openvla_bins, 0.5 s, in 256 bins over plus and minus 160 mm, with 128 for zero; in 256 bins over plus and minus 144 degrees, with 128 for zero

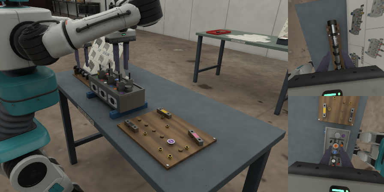R -102 -130 982, -1 90 43, -80 25 -54, 34. L -393 -197 1379, -1 90 43, 80 -25 55, 45. Base. Camera 504, 1 -90 -43

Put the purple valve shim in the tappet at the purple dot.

173 169 74 128 128 128 68 128 128 128 128 128 128 91 128 128 128
